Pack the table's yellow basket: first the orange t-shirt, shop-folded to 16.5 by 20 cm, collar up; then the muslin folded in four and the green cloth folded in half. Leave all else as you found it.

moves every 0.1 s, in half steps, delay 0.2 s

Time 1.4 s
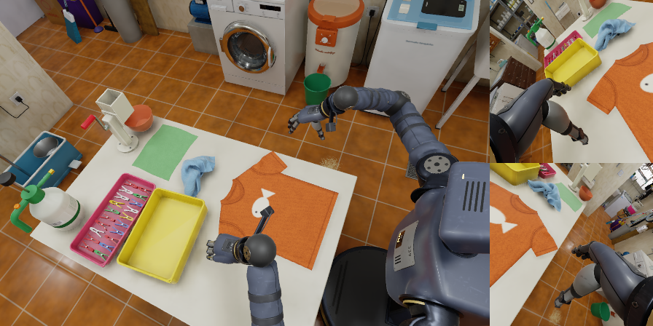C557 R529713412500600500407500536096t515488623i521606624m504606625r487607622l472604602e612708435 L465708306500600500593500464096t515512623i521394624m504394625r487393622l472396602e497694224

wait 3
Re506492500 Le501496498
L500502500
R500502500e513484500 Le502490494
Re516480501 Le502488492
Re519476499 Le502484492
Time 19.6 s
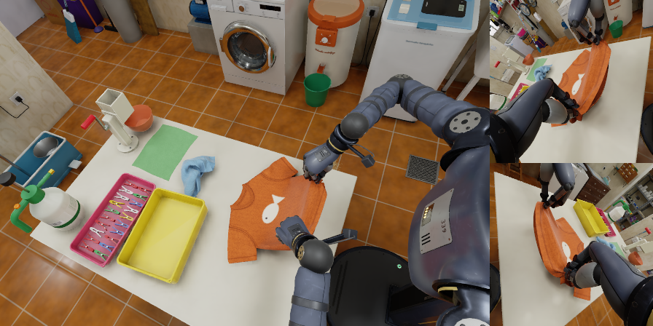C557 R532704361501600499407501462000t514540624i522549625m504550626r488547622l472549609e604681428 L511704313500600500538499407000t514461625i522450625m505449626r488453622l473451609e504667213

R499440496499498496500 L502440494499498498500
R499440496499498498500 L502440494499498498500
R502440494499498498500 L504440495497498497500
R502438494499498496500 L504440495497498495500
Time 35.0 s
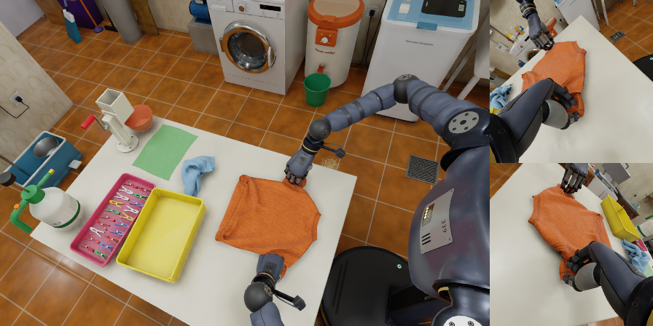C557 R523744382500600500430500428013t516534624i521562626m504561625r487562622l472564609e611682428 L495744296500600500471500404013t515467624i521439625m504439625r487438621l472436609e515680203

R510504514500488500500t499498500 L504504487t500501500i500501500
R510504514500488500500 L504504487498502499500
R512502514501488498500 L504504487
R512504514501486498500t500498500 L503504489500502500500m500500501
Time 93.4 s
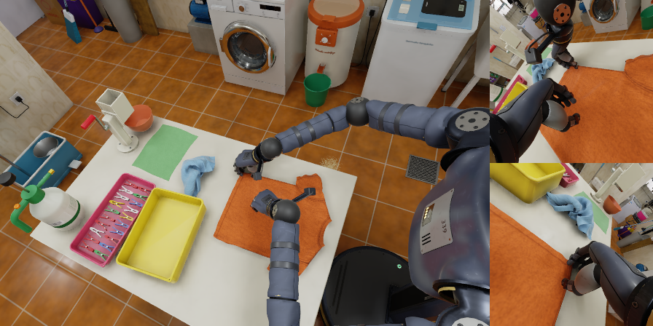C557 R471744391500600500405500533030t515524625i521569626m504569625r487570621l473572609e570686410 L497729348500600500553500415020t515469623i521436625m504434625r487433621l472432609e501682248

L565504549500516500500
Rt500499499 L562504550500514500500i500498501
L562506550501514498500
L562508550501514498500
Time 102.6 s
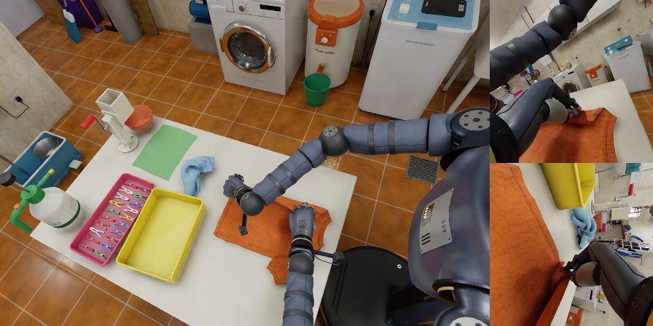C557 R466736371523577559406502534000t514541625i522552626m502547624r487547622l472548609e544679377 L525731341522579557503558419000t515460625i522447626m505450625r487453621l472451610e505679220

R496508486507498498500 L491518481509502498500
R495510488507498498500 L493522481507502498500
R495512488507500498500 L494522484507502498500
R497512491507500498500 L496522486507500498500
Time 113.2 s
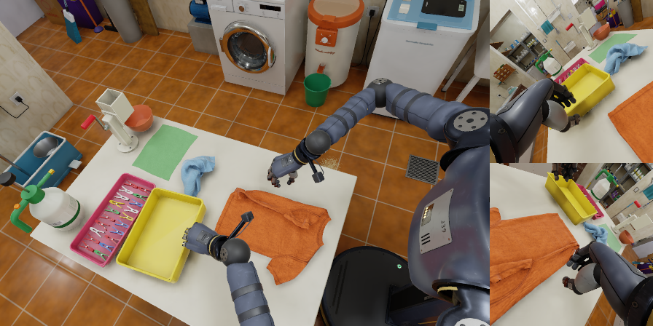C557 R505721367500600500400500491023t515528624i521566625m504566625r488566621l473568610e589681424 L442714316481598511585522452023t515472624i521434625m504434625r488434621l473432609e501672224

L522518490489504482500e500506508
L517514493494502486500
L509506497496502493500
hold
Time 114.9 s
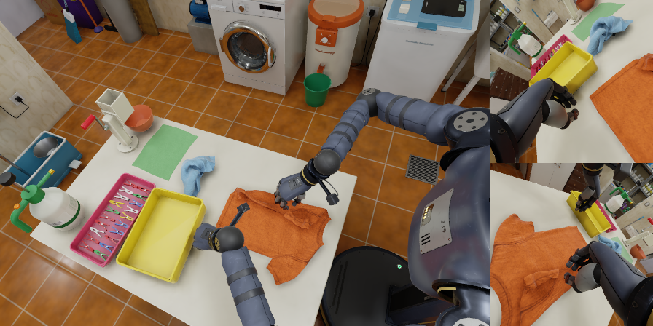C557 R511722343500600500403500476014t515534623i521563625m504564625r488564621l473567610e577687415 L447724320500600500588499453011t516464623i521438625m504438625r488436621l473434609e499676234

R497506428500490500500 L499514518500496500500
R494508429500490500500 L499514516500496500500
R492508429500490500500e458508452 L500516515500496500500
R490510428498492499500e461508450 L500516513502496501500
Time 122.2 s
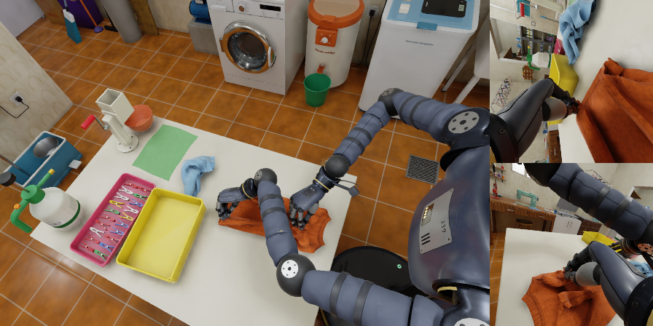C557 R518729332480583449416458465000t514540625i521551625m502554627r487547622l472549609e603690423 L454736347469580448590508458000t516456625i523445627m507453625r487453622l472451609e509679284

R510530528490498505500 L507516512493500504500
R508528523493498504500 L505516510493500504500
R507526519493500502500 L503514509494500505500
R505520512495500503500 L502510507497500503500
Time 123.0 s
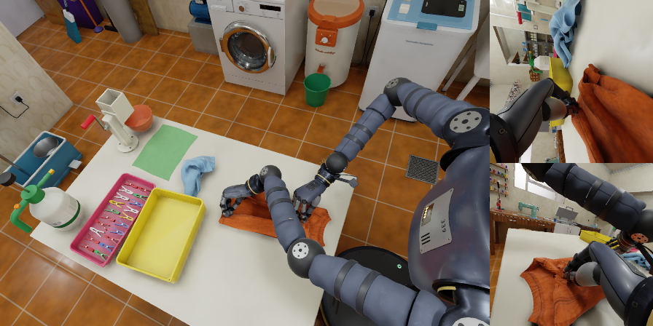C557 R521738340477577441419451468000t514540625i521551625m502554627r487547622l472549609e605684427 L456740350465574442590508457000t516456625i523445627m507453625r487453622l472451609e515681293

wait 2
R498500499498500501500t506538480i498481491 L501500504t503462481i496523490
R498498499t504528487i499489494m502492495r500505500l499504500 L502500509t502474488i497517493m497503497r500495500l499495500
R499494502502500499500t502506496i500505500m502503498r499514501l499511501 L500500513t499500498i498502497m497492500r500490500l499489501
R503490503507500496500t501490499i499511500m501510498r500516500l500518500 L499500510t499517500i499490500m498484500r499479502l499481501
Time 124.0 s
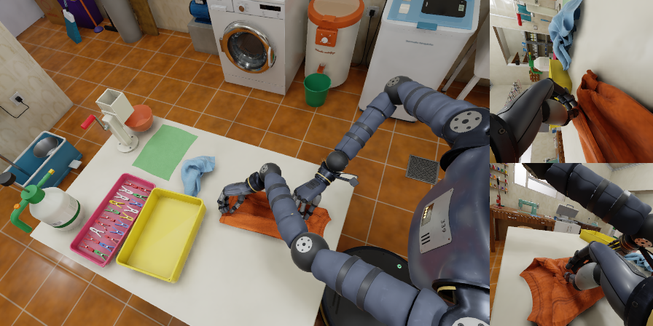C557 R521736341479581445418455466018t515531624i521564625m504564625r488563622l472565610e606683428 L455740353465574443590509457013t516466624i522437626m504439625r487435623l471434610e517681296

R500486500514500496500t500501500m500499500 L498488499506502495500t500502500e482486484
R500486500512500495500i500499500 L499486498506502495500
R500482500514500494500 L497484495507504492500
R498476501519500493500e478480504 L497480491510506488500
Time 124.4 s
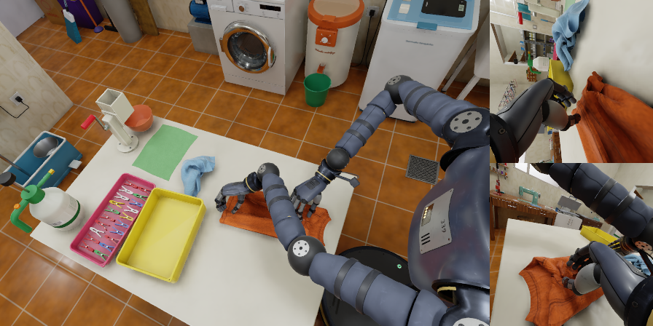C557 R522734341482587453416462462024t515527624i521566625m504566625r488566621l473568609e605682428 L454738353467578446590508457023t515472625i521434626m504434625r487434621l472432609e514679293

R496472501523498492500 L496474486513508485500
R493472504526498491500 L495472482514510481500
R493474508526500491500 L492470477517514480500
R493476515524500490500 L493470475516516482500
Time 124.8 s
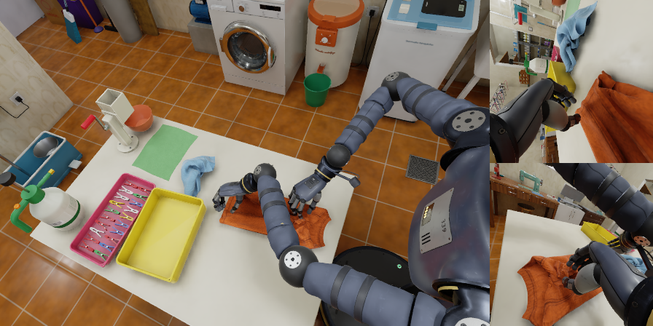C557 R521729342487593467414473456023t515527624i521566625m504566625r488566621l473568609e599677429 L454734351472584454588504453023t515472625i521434626m504434625r487434621l472432609e507677283

R490480520519500491500 L494472473516516482500
R487482523517500493500 L495476469516518482500
R485484529516500494500 L495478467516518482500
R482486532516500494500 L496480465516518482500
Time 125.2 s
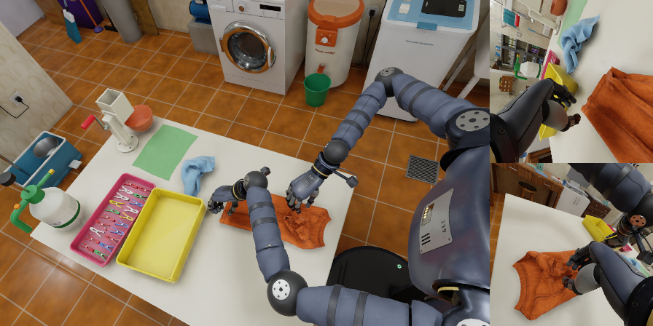C557 R520725347494598482413486453023t515527624i521566625m504566625r488566621l473568609e594672429 L453728346480592468582498443023t515472625i521434626m504434625r487434621l472432609e500675267

R480488538514500494500 L495480463515520484500
R480490540512500495500 L496482459515522484500
R478492544511500497500 L496486457515522486500
R478492546509500497500 L496488459515520486500
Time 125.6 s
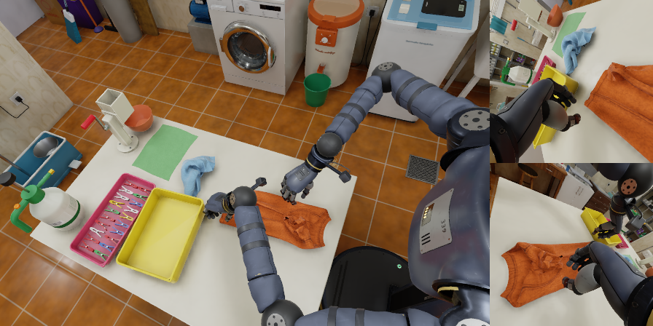C557 R516722355498600493412495452023t515527624i521566625m504566625r488566621l473568609e591667429 L452724339488597481572495431023t515472625i521434626m504434625r487434621l472432609e498675252

R480494544 L497488461514518488500
R482498538502500499500 L498490466514518490500
R487498529 L497494474509514492500
R490498520502500501500 L497496482506508495500
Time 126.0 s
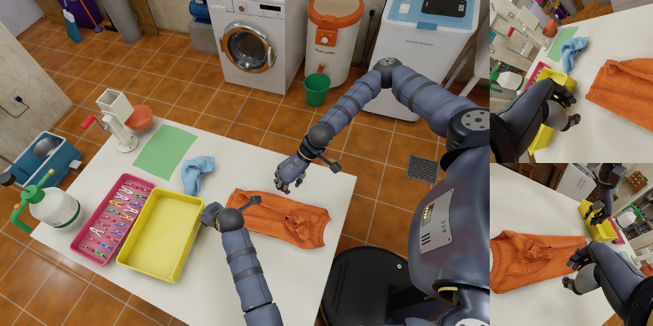C557 R512721364500600498412499452023t515527624i521566625m504566625r488566621l473568609e592665430 L452721331495600493561497421023t515472625i521434626m504434625r487434621l472432609e499675239

R495500511 L498500491503504497500e500494487
R499500504 L501500498
hold
hold
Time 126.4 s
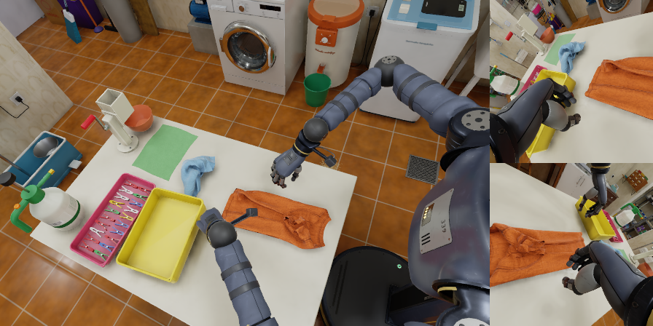C557 R510720368500600500412500452023t515527624i521566625m504566625r488566621l473568609e592664431 L451721328498600497556498417023t515472625i521434626m504434625r487434621l472432609e499674236

R493500502 L500500500500502500500
R482500503500498500500 L499500502500504500500
R470500508500496500500 L499502504500508500500
R462502509500494500500 L496502507500510500500
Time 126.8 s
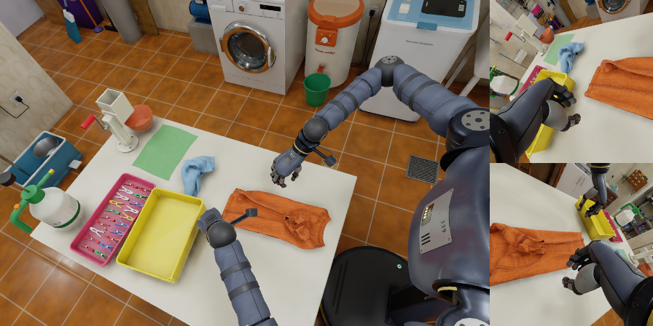C557 R509720368500600499412500452023t515527624i521566625m504566625r488566621l473568609e591664430 L451721328499600497555498416023t515472625i521434626m504434625r487434621l472432609e499674236

R453502511500492500500 L495502509500514500500
R447502511500490500500e459496483 L497504511501516498500
R445504510502488501500e456498480 L498506512501518498500
R445506508502488501500e458502479 L498508514501520498500
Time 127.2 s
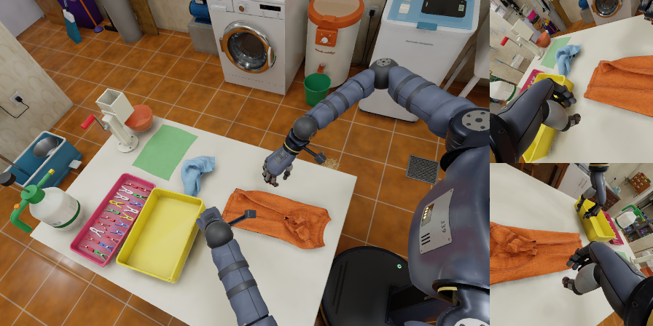C557 R500721370500600499415500447023t515527624i521566625m504566625r488566621l473568609e584664428 L451721329499600497547498412023t515472625i521434626m504434625r487434621l472432609e498675239

R444506506500488500500 L498510514502522501500
R444506506500488500500 L499512516502522501500
R444508504500486500500 L499514516502522499500
R444510504499486502500 L498514520502524499500
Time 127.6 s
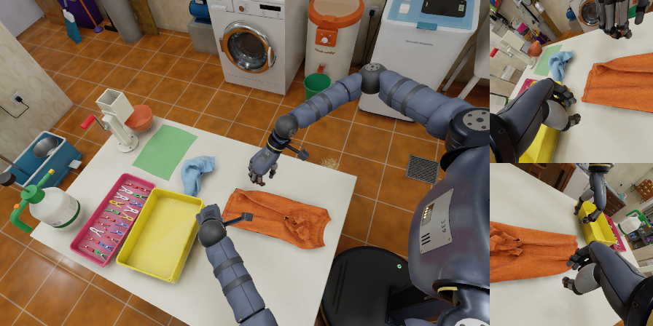C557 R488722372501600500420500439023t515527624i521566625m504566625r488566621l473568609e575665422 L450723332499600498533499406023t515472625i521434626m504434625r487434621l472432609e498675243

R445512502499484502500 L498516520504526499500
R446514498499482502500 L502518521505526497500
R449518495495482503500 L501520523507528498500
R452522494493482504500 L499522523507528498500
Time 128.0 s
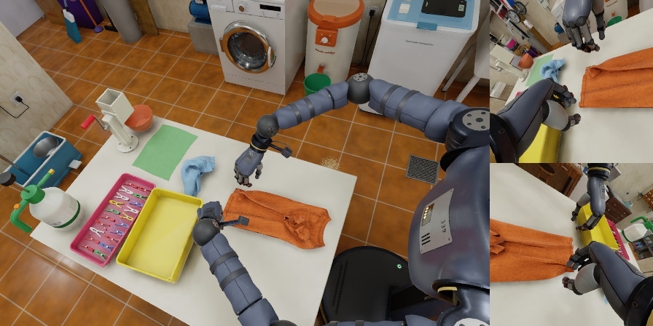C557 R476724373500600499428500431023t515527624i521566625m504566625r488566621l473568609e565669414 L450727337500600501516501401023t515472625i521434626m504434625r487434621l472432609e499677250

R456528493492482506500 L501526523509528498500
R461536492492484506500 L501530523508526500500
R471544493495490503500 L502538520506516500500
R481550494499496502500 L502542513502508501500
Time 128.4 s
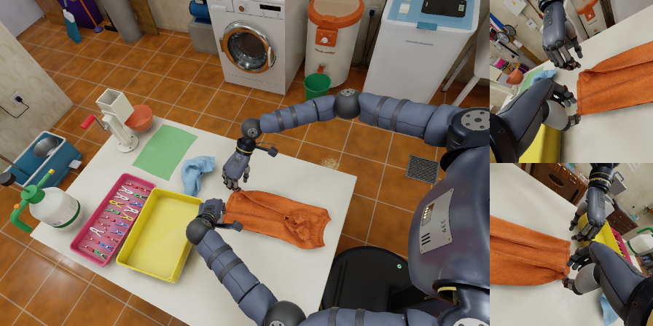C557 R465729371498600493438494422023t515527624i521566625m504566625r488566621l473568609e555674402 L450732342503600506495506400023t515472625i521434626m504434625r487434621l472432609e501679262

R490548497 L500542506
R496544499 L501534504
R498532499500500500500 L501526502500500500500
R500522500 L500518500
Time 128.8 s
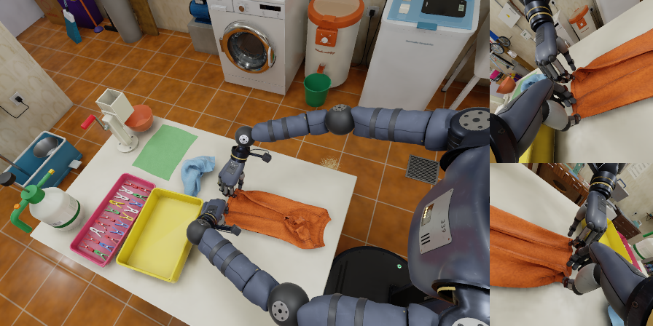C557 R462740370497600492441492420023t515527624i521566625m504566625r488566621l473568609e551678393 L450741345503600508489508401023t515472625i521434626m504434625r487434621l472432609e503681269

R501512498
hold
hold
L498504499
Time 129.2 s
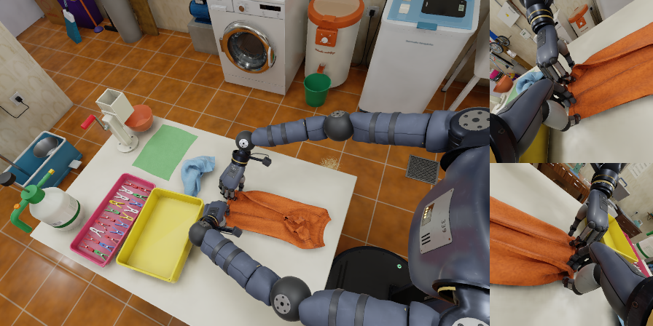C557 R461743370497600492441492420023t515528624i521566625m504566625r488566621l473568609e550679391 L451743345503600508489508401023t515472625i521434626m504434625r487434621l472432609e504681271

hold
Lt499500500
Rt500503500i500496500m500496500r500497500l500495500 Lt499495500i500505500m499504500r500504500l500505500
R499506502t500504500i500495500r500496500 L498504499t500494500i500506500m500505500
R501506502i500495500m500495500l500495500 L499506498i500506500r500505500l500506500
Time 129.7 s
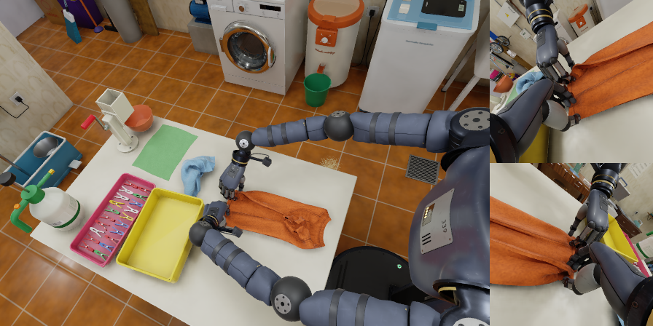C557 R461743370497600492441492420022t515528624i521565625m504565625r488566621l473567609e550679391 L451744345503600508489508401022t515471625i521435626m504434625r487434621l472433609e504681271

Rt500503500i500494500m500495500r500496500l500494500 Lt500495500i500506500m500505500r500505500l500506500
R501504502t500503500i500494500m500495500r500496500l500494500 L499506498t500495500i500506500m500505500r500505500l500506500
R501504502t500503500i500494499m500495500r500496500l500494500 L499506496t500495500i500507499m500505500r500505500l500506500
R501506502t500503500i500493499m500495500r500496500l500494500 Lt500494500i499508499m500505500r500505500l500506500
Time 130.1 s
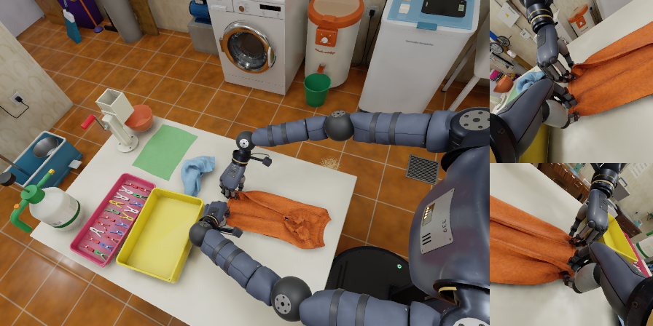C557 R462743370497600492441492420012t515532624i521559626m504559625r488561621l472560610e551679392 L451744345503600508489508401010t515466625i522441626m504440625r487441621l472441609e504681271

R501506502t500504500i500493499m500495500r500496500l500494500 L497508495t500493499i499508499m500505500r500505500l500506500
R501504504t500504500m500495500r500496500l500494500 L497508495t500493499m500506500r500505500l501506500
Rt500505500i500494499m500495500r500496500l500495500 Lt501491499i500508498m500506500r500505500l501505500
Rt500506500i500494499m500494500r500496500 Lt501493499i500505498m500502499r500506500
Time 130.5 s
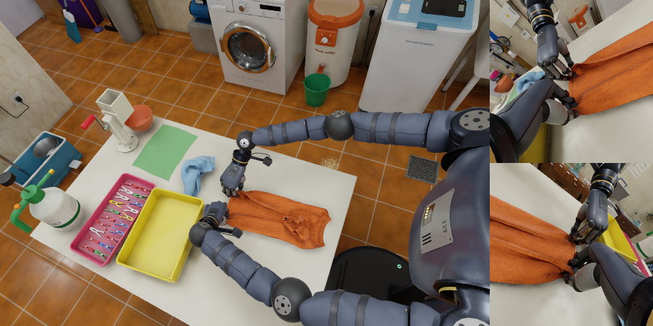C557 R462743371497600492441492420004t515535624i521554626m504553626r488556621l472552610e551679392 L451743345503600508489509401002t514462625i521447627m504444626r487447622l472448610e504681270

R499506502i500493498m500494499r500496500 Lt502483494i499511496m500505497
Rt501509497i499494498m501496498r500494500 L499508496t504470486i498518492m501508495
Rt503524491i498486495m501492496 Lt505461479i497523489m501511495
Rt504536483i497480491m502488493
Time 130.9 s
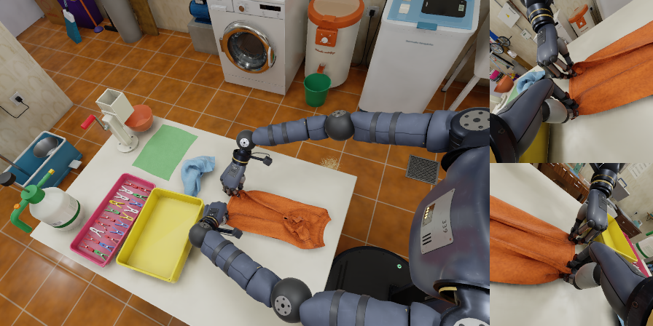C557 R462743371497600492441491420001t515535626i522552626m503551627r488551621l472549610e551679392 L451744344503600508489508401000t514461625i521449626m504447625r487453622l473451610e504681270

Rt505539481i497478490m501487493
hold
L498506499
hold
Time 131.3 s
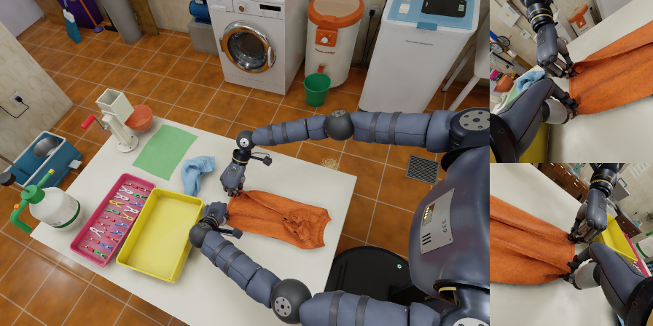C557 R462743371497600492441492420000t516536625i522551626m509551627r488547621l472549610e551679392 L451744344503600508489508401000t513460625i522449626m504447625r487453622l473451610e504682269

hold
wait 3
R502500501500500500500 L501498498500500500500
R504492499501500502500 L501488498501500502500
R507480498503500505500 L505478497501500504500
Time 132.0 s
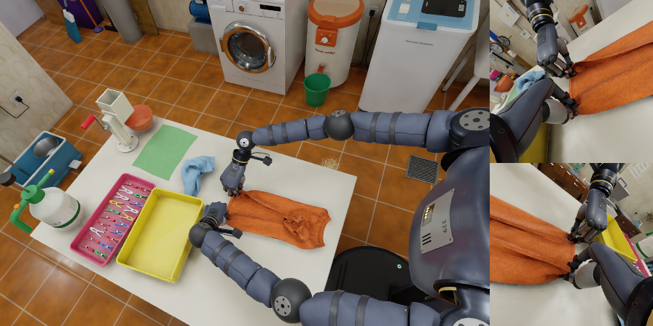C557 R462743371497600492441491420000t516536625i522551626m509551627r488547621l472549610e551679393 L451744344503600508489508401000t513460625i522449626m504447625r487453622l473451610e503682269

R509468497502500507500 L509466497503500505500
R516458496503498509500 L516456494504500507500
R520452496503498509500 L519452493503500509500
R523452492503500509500 L523452492503500509500
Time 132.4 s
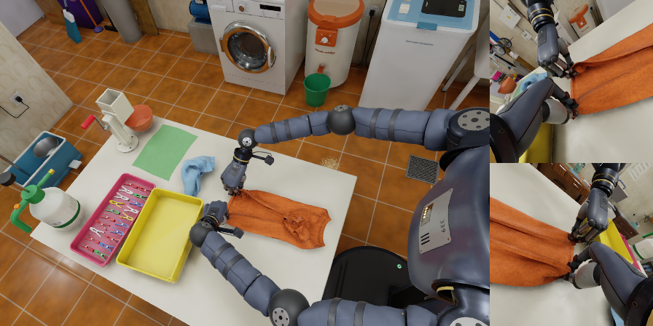C557 R463738370493600494441491420000t516536625i522551626m509551627r488547621l472549610e556679401 L452738344499600510489509401000t513460625i522449626m504447625r487453622l473451610e502683260

R526454491505500512500 L526454491505500512500
R530456492505500512500 L530458490505500512500
R532458491503500511500e535480542 L532460491505500512500
R533460489503500511500 L535462490505500512500
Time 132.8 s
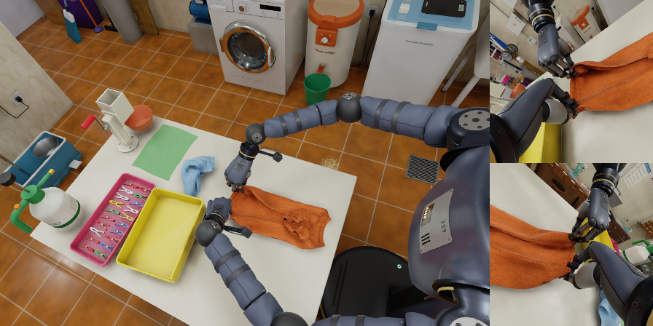C557 R468728369485599497443489419000t516536625i522551626m509551627r488547621l472549610e564676411 L456728342491599512488511401000t513459625i522449626m504447625r487453622l473451610e501683247

R535462488505500512500 L537464488505500510500e500490452
R540466487505500512500 L540466487505500510500
R542468486503500511500 L540466485505500512500
R542472486503500511500 L544472484505502512500
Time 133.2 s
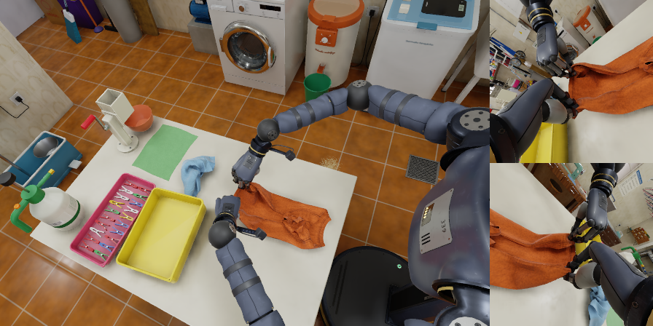C557 R475720367476597501443487419000t516536625i522551626m509551627r488547621l472549610e572672419 L464720340482597516487514402000t513459625i522449626m504447625r487453622l473451610e501682237

R542476486503500509500 L542476486503502509500
R526486491502500507500 L526486491503500505500
R509496497
hold
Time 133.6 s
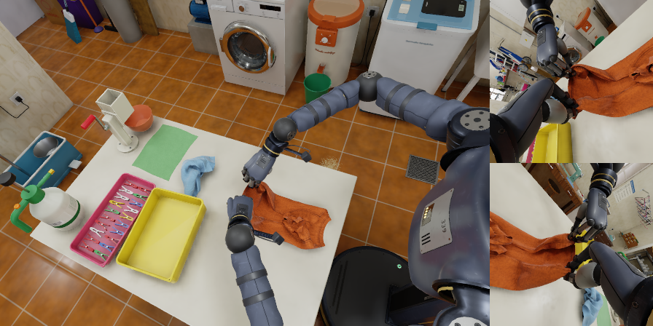C557 R484714364468595503444484418000t516536625i522551626m509551627r488547621l472549610e579670423 L472714337474595519485516402000t513459625i522449626m504447625r487453622l473451610e503681229

R498502501 L498502501
hold
hold
hold
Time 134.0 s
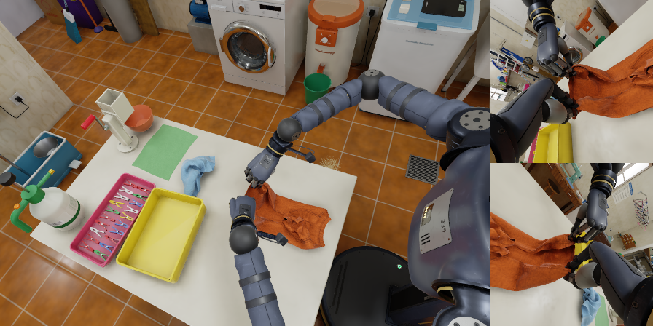C557 R484714364468595503445484418000t516536625i522551626m509551627r488547621l472549610e579670423 L472714337475595519486516402000t513459625i522449626m504447625r487453622l473451610e503681229

hold
hold
R519492491503498505500 L521492492502500507500
R541484483505498510500 L544486486505500512500
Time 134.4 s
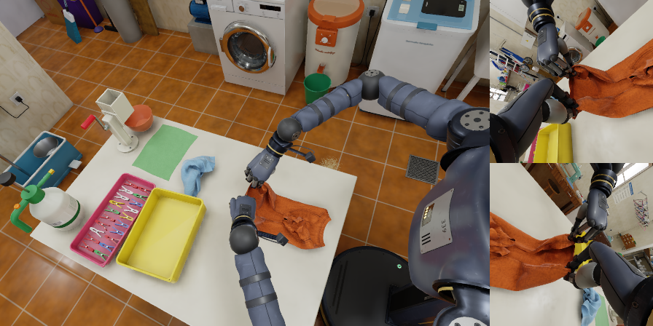C557 R484714364468595503445484418000t516536625i522551626m509551627r488547621l472549610e579670423 L472714337475595519486516402000t513459625i522449626m504447625r487453622l473451610e503681229

R554484481505500512500e537490522 L556484481505500512500
R554488481505500512500 L556488481505500512500
R551492484505500512500 L551494482505500512500
R549498483505500510500 L549498483503500511500
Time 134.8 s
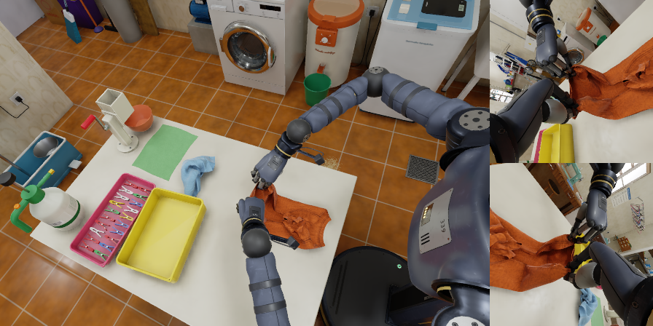C557 R492711360461592506446483418000t516536625i522551626m509552627r488547621l472549610e586669427 L481711334467592522484518403000t513459625i522449626m504447625r487453622l473451610e506683222

R549502483503500509500 L549502483503500511500
R549506483503500511500 L549506483505500512500
R549512483505500512500 L549512482505500512500
R549518482505500512500 L549518483503500511500
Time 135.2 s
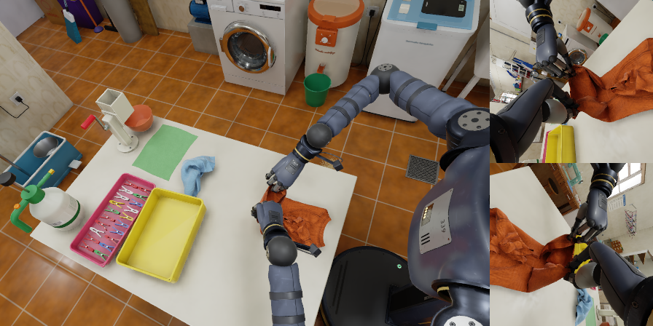C557 R502711357454588509448481417000t516536625i522551626m509552627r488547621l472549610e594671429 L491711330459588525483519403000t513459625i522449626m504447625r487453622l473451610e510686216

R547522483505500510500 L546524485503500509500
R544524484503500509500 L544526484503500509500
R542526486503500509500 L544526484503500509500
R542530486503500509500 L542528486503500509500
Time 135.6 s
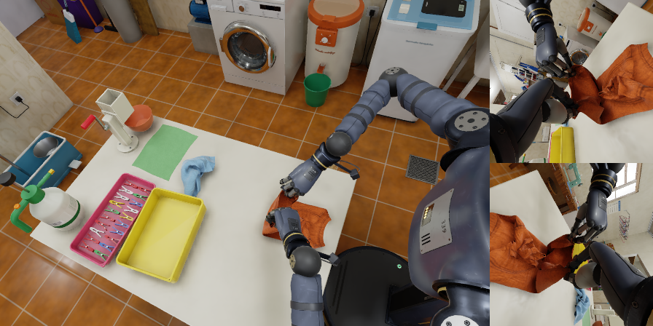C557 R512715353446584512449480416000t516537625i522551626m509552627r488547621l472549610e602677429 L501715327452583528481521404000t513459625i522449626m504447625r487453622l473451610e516691211

R541532487503500509500 L541532487503500509500
R540534487503500509500 L540534487503500509500
R537536488503500509500 L537536488503500509500
R535540490503500509500 L533540489503500509500
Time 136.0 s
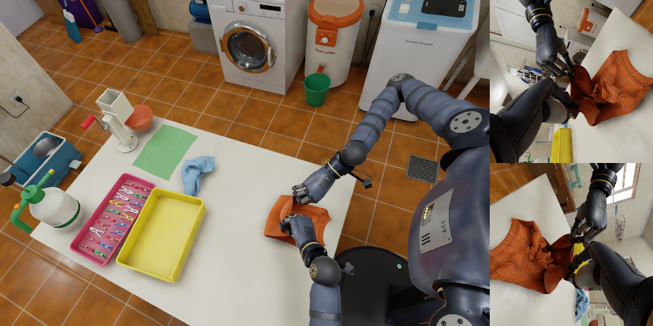C557 R521721350441579514451478416000t516537625i522551626m509552627r488547621l472549610e610684428 L510721324446579530480522405000t513459625i522449626m504447625r487453622l473451610e524698207

R533542489503500509500 L532542491503500509500
R528542490504500507500 L530544490503500509500
R525540493504500507500 L525540493504500507500
R520536496504500507500 L520536496502500507500
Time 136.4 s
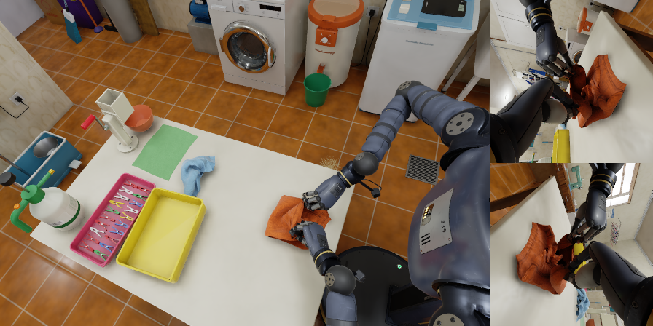C557 R528729348435575516452477415000t516537625i522551626m509552627r488547621l472549610e619690424 L517729321441574532478523405000t513459625i522449626m504447625r487453622l473451610e534703203

R514528496503500505500 L514528496
R509520497501500504500e510506495 L509520497501500504500
R504512499e504500499 L504510499
Re502500501
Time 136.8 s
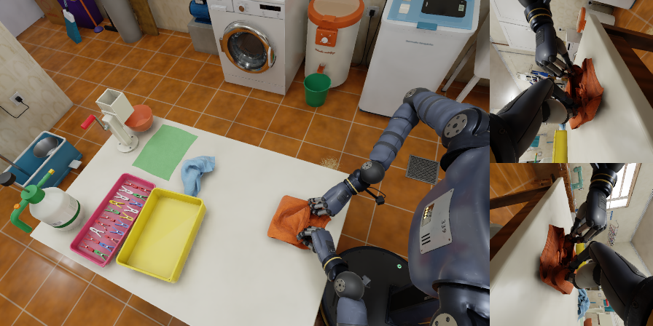C557 R532736347432571518453476415000t516537625i522551626m509552627r488547621l472549610e623694422 L521736320438571533477524406000t513459625i522449626m504447625r487453622l473451610e540707202

hold
hold
hold
hold
L498500499
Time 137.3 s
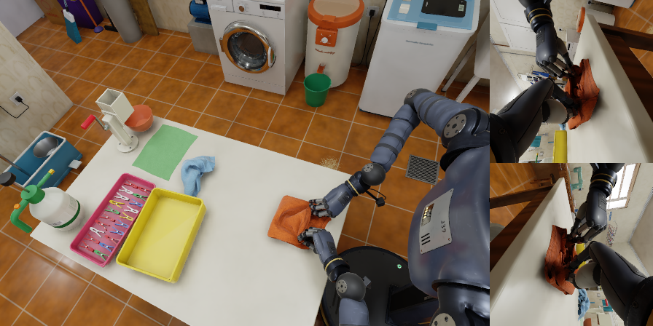C557 R532737347431571518453476415000t516537625i522551626m509552627r488547621l472549610e624694422 L521737320437570533477524406000t513459625i522449626m504447625r487453622l473451610e541707202

hold
L498500499
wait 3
R502500501503500503500 L502500499501500502500
R504500501504500507500 L505502497504500507500
R506500500504500514500 L507502496506500514500e521506492
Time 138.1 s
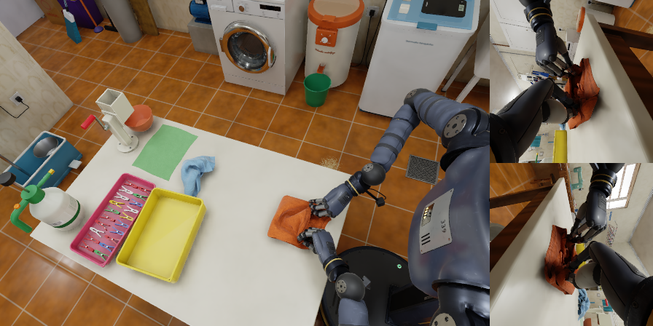C557 R532737347431570518454477415000t516537625i522551626m509552627r488547621l472549610e624694422 L521737320437570533477524406000t513459625i522449626m504447625r487453622l473451610e541707202

R510502501507500519500 L507502496507500519500
R510504501508500523500 L507502496508500521500
R510504501509500526500 L509502497510500524500
R512504502511500526500 L510502495511500526500
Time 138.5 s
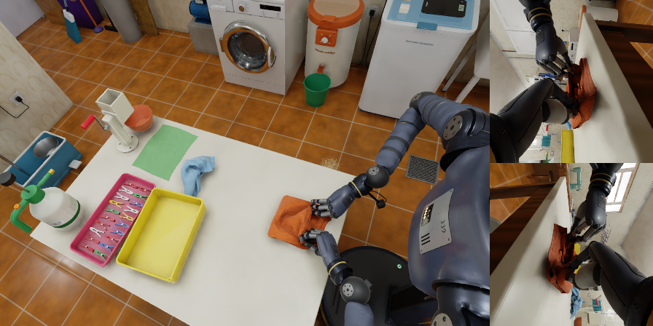C557 R533737347422560521457475413000t516537625i522551626m509552627r488547621l472549610e631697419 L522737319429560537474526407000t513459625i522449626m504447625r487453622l473451610e548709200

R512502502511500526500 L510504495511500526500
R510502501510500524500 L510504495510500524500
R508504500509500519500 L509504497506500521500
R506504502506500514500 L505502497506500516500
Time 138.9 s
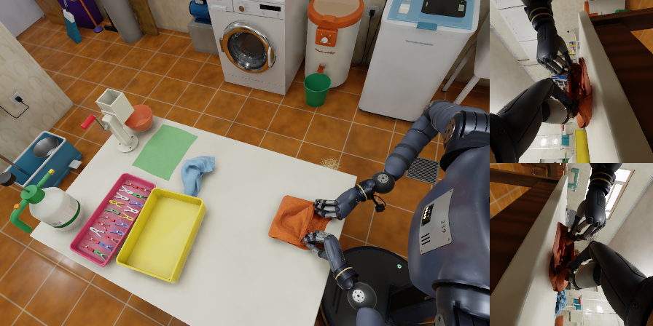C557 R535737348413543525462473412000t516537625i522551626m509552627r488547621l472549610e641701412 L524737318419542541468527409000t513459625i522449626m504447625r487453622l473451610e563713198

R504502501505500512500 L502502499505500512500
hold
hold
R500498500
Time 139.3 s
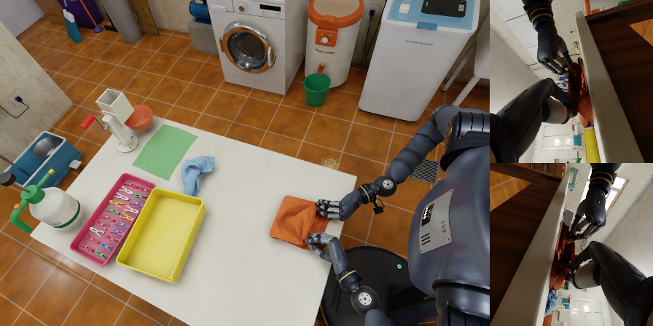C557 R536737348410534526464473411000t516537625i522551626m509552627r488547621l472549610e645703409 L525737318416534542466527410000t513459625i522448626m504447625r487453622l473451610e574715199

hold
hold
hold
hold
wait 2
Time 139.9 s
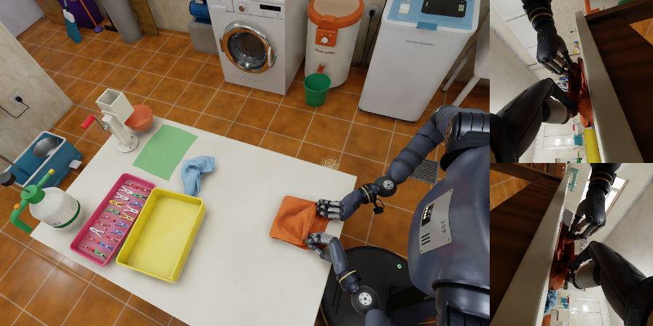C557 R536737348410534526464473411000t516537625i522551626m509552627r488547621l472549610e645702409 L524737318416534542466527410000t513459625i522448626m504447625r487453622l473451610e574715199

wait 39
Rt504535483i497481491m496488493r499501500l500501500 Lt506467483i497520491m500508496r500499500l499499500
Rt502520491i498494497m495498496r499508501l499505500 Lt504483492i498508496m500500498r500492501l499495500
Rt500499498i499509500m497509499r500513501l499515500 Lt502505499i499491500m500491500r500487501l498481501
Rt501490499i500514499m499509497r500515500l500518501 Lt502514500i499490499m500487501r500485500l499481500
Rt501486500i500514499m500513499r501510499l501513500 Lt503517501i500486499m500488501r501490499l501487500
Rr500508500l501507499 Li500489500r500492499l502495499
